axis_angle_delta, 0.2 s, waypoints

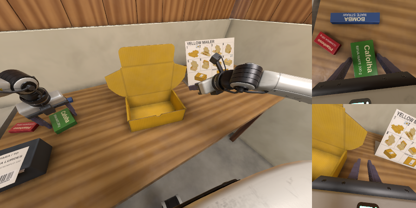R 519 -368 128, 78 -7 -62, 6 -98 18, 28. L 619 310 18, 28 14 -95, 45 -89 0, 100. Base. Head -19 43. Camera 148 -27 430, 69 -24 -68, -33 -94 0

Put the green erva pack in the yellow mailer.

right position: 0.0 0.0 0.0
left position: 0.0 0.0 0.0; gripper: 9.8
base: 0.0 0.0 0.0
